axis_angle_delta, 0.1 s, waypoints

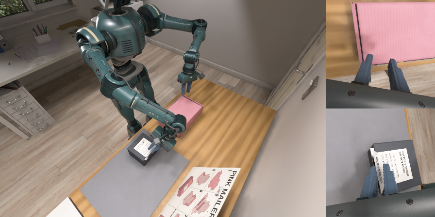R 533 -344 936, -36 -45 -81, -91 -3 42, 12. L 462 46 983, 8 -17 -98, -31 -94 14, 30. Base. Camera 789 -565 1621, -42 50 -76, 78 62 -1

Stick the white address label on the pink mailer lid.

right position: 0.2 -0.1 0.0; rotation: 0.25 -0.97 -0.03 0.4
left position: 0.0 0.0 0.0; rotation: -0.41 -0.36 0.84 0.4
base: 0.0 0.0 0.0
